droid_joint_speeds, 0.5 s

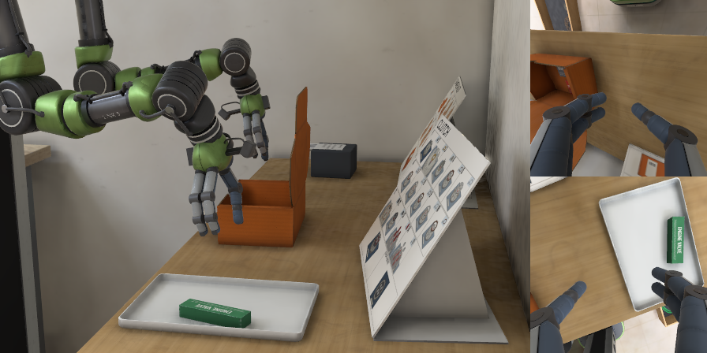R joints 17 9 95 35 -94 85, 557 -315 992, 20 -16 -97, -21 -97 12, 90, tips 0 -54 145, 12 53 147, -12 53 147. L joints 5 -4 111 -17 -90 -93, 498 238 999, 27 -36 -89, 6 93 -36, 35, tips 0 27 145, 12 -25 147, -12 -26 147. Torso joints 795. Base. Camera 904 -1537 1367, -21 95 -23, 98 22 -1

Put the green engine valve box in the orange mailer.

[0.40, 0.20, -0.37, -0.02, 0.19, -0.39, 0.29, 0.000, 0.000, 0.000, 0.000, 0.000, 0.000, 0.000, 0.000, 0.000, 0.00, 0.00, 0.00, 0.00, 0.00, 0.00, 0.73, 0.000, 0.000, 0.000, 0.000, 0.000, 0.000, 0.000, 0.000, 0.000, 0.000, 0.000, 0.000, 0.000]
